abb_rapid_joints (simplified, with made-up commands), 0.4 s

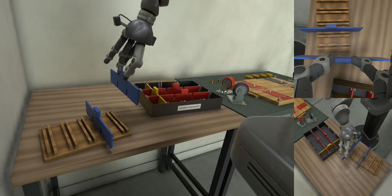R joints -28 28 -1 98 12 63 -28, 521 363 198, -12 37 -92, 93 35 2, 31, tips 0 -28 175, 30 108 170, 0 26 177, -30 104 172. Torso joints 760. Camera -103 379 367, 91 -15 -40, -14 -99 7
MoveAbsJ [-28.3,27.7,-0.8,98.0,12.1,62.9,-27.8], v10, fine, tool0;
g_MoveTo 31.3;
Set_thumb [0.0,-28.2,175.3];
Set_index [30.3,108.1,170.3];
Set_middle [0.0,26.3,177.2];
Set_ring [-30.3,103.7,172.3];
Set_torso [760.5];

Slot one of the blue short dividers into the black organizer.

MoveAbsJ [-19.8,29.9,-2.6,94.5,10.5,67.7,-35.2], v300, fine, tool0;
g_MoveTo 16.6;
Set_thumb [0.0,-6.0,167.0];
Set_index [30.3,108.3,170.3];
Set_middle [0.0,-7.9,162.8];
Set_ring [-30.3,98.5,175.0];
